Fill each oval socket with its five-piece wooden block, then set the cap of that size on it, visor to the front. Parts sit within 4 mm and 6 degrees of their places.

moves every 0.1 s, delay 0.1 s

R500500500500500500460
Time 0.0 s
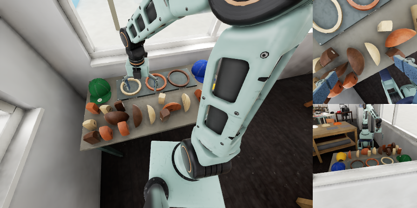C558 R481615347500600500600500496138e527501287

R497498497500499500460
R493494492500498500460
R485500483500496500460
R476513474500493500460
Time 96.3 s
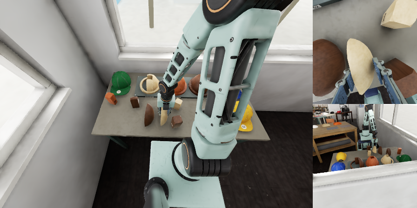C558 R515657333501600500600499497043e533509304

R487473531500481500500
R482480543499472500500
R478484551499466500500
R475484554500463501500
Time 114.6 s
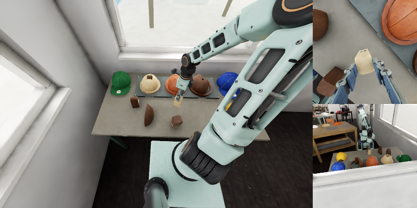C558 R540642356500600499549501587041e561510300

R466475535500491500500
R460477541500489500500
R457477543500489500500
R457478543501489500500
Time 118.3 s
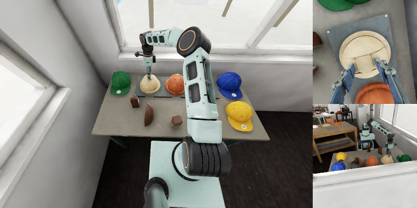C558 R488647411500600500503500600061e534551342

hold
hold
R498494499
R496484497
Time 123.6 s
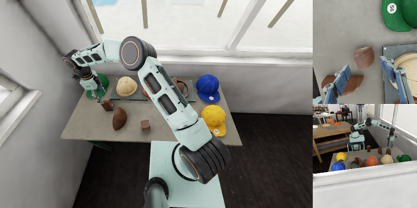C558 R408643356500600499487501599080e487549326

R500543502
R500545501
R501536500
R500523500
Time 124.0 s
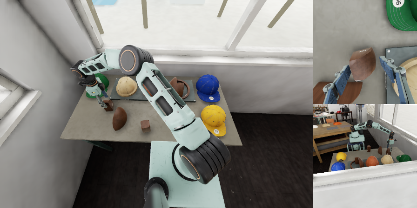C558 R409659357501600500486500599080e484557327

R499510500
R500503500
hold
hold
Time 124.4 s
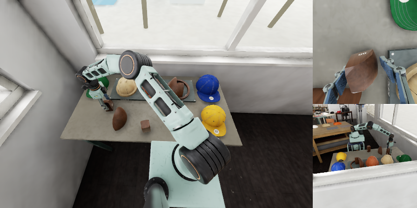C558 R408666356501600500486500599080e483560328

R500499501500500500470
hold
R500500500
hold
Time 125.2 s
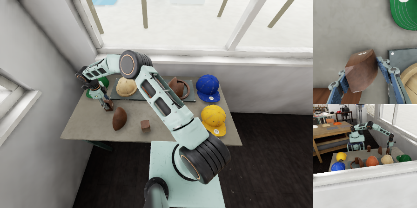C558 R408665357501600500486500599065e483560328

R501483500
R503471501
R509464503
R521467509499501500500
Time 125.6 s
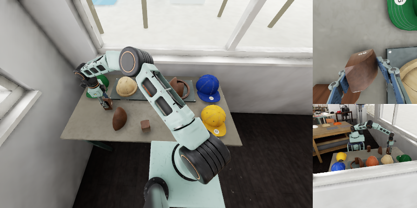C558 R409659357501600500486500599065e485556327

R534474515499502500500e532476508
R547478519499502500500e540475510
R554479521500502500500e543473507
R556480522500502499500e543475504
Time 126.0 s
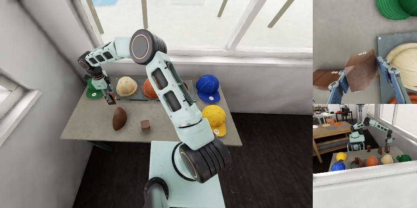C558 R423647362500600500488500599065e498545329

R556480522500502499500
R556481522499502499500
R557481523499502499500
R556481523500502500500
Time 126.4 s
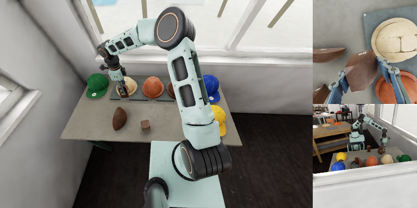C558 R447639372500600500491500600065e516534330

R556480522500502500500
R556481522500502499500
R557484523500502499500
R558490523500502499500
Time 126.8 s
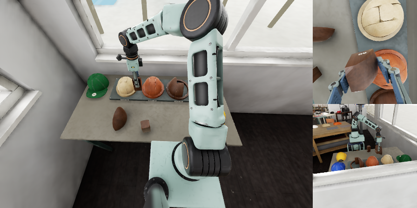C558 R471630381500600500494500600065e532527327

R558493523500503500500e531500498
R558496524
R559497524500502499500
R558497523500502499500
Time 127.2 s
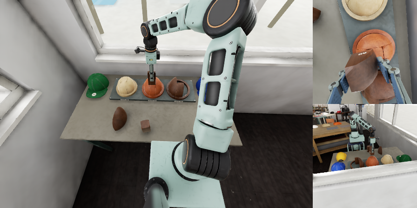C558 R497627391500600500497500600065e546526325

R558496523500503499500
R560496523
R560496523500502500500
R559497523501502500500
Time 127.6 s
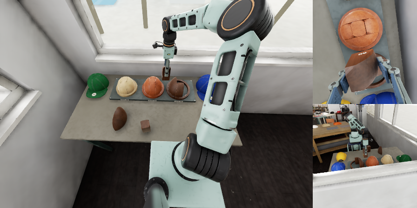C558 R522625401500600499500501600065e556529325

R556498523501502499500e521515505
R546502519500502499500
R535510514
R521524508501501499500
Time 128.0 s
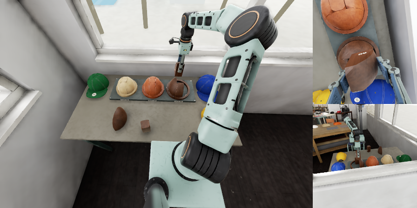C558 R546625410500600499503501600065e564536328

R510538504
R503550501
R500555500
R499545500
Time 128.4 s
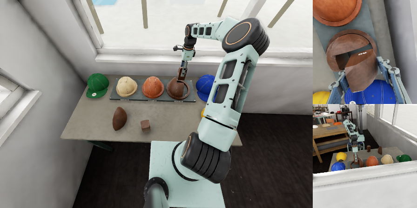C558 R552641413501600500504500600065e567543331

R499530500
R500514500
hold
hold
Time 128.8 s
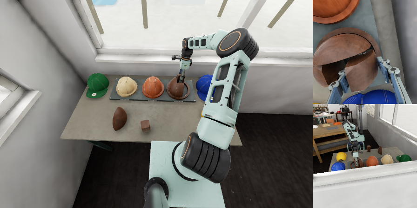C558 R552655413501600500504500600065e567549334

R500498499
hold
R498500499
R496501498500500501500
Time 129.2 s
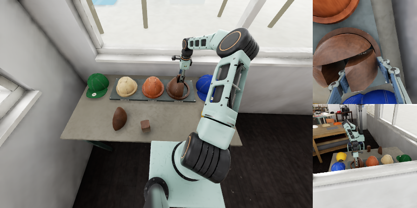C558 R552655413501600500504500600065e567549334

R494501498
R495501498
R496502499
R499504500
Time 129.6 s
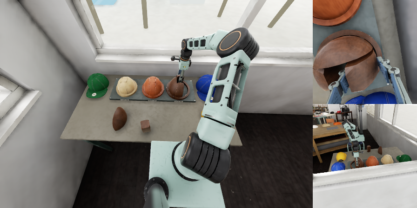C558 R550656412500600500504500600065e567549334

R500505500
R500505500
R499505500
R500505501
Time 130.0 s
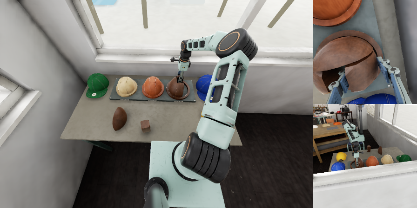C558 R550658412500600500504500600065e567550335

R500505501
R500506501
hold
hold
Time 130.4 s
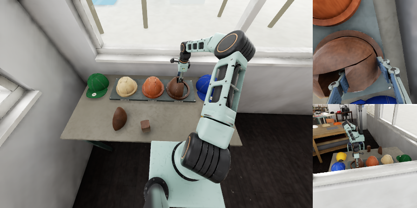C558 R550661412500600500504500600065e567551336

hold
R500500500500500500513
hold
hold
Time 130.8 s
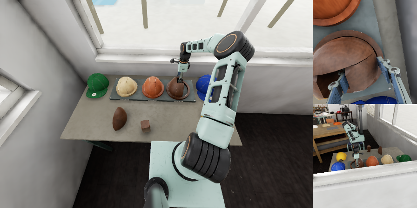C558 R550661412500600500504500600070e567552336

hold
hold
R500491500
R500479500e503492495
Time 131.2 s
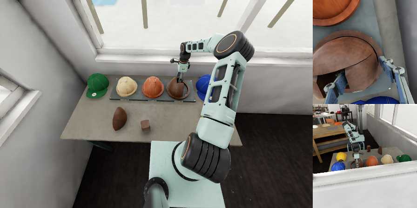C558 R550661412500600500504500600078e567552336

R500463500
R500452500
R496454497500502500500
R490466492499504500500
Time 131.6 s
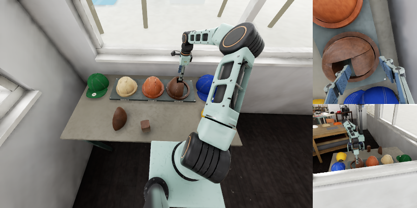C558 R549644413500600501505499600078e567545332

R478481484499509500500
R466491475500514500500
R457498467500518500500
R453501464499521500500
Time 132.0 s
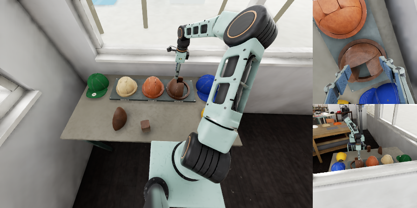C558 R538636404500600500520500598078e563534327

R450502462499522501500
R450502462500521501500
R451502462499521500500e476482488
R450502462499521500500
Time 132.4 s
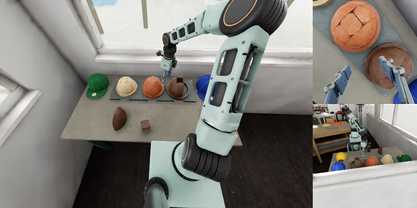C558 R517637388500600501550499586078e552523321

R451502463499521500500
R450501461499522501500
R450501462499522501500
R450502462500522501500
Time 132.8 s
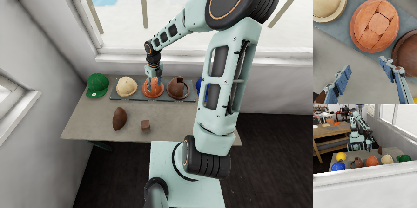C558 R495638371500600500575500566078e540517316

R451502462500522500500
R451502462499521500500
R450502463499521501500
R450502462500521501500
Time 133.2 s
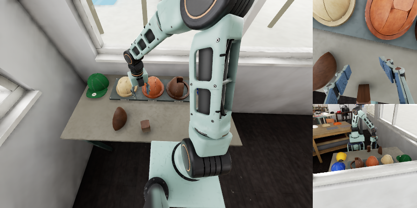C558 R474639355500600500592500538078e526513311

R451501462500521500500e471500491
R451502461499522500500
R452503463499521501500
R455505466500520501500
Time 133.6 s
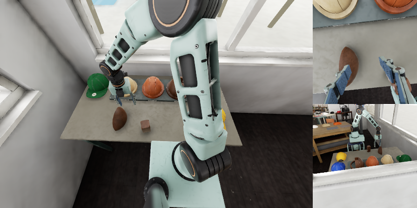C558 R452640338501600500600499507078e512513306

R466508474500515500500
R477512482500510500500
R489510492500505501500
hold
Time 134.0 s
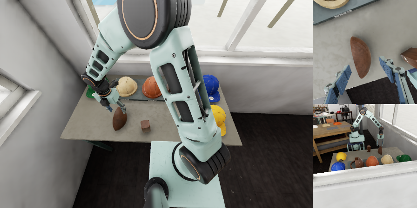C558 R439644328501600500599499487078e501516303

hold
R500513501499500501488
R499528501
R499540501
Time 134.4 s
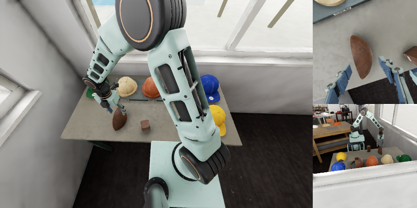C558 R439648328500600499599500487070e499518305

R499543500
R500534499
R500521500
R501509500
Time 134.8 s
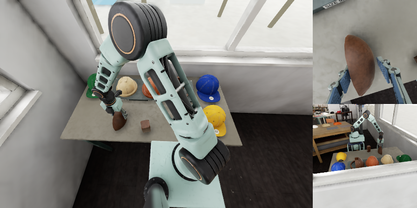C558 R438664328500600499599500487066e492526310

R500502500
hold
hold
R500500500500500500470
hold
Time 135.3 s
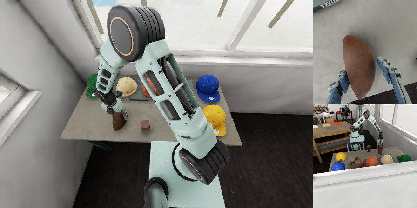C558 R438665328500600499599500487066e491527310

hold
hold
hold
hold
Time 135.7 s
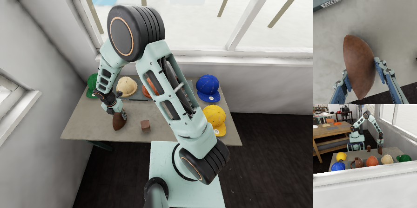C558 R438665328500600499599500487050e491527310

R500495500
R501487500
R502475501e514487496
R506464503e521482494
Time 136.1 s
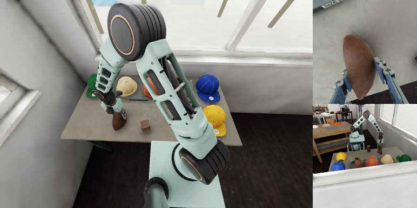C558 R439663328500600499599500487050e492526309

R516464510
R530471517500499500500
R542477524
R550479528
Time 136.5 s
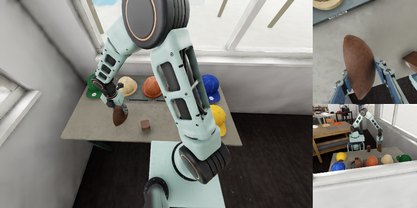C558 R446649332500600499599500487050e503517307

R553480530500499499500
R553481530
R553480530500499499500
R553480530500499500500
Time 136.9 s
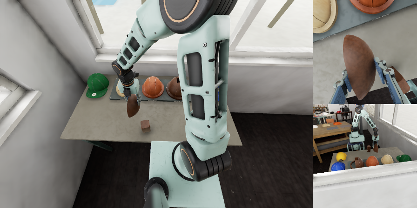C558 R468641345500600499599500489050e518511305

R553480530
R554481530500499499500
R554482530501498499500
R555485531
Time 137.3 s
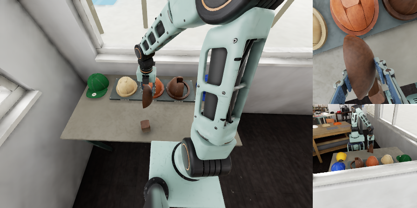C558 R491632357499600499600501490050e531507302

R555488531500499499500
R554492531e523505508
R556493532501499499500
R557494531501499500500
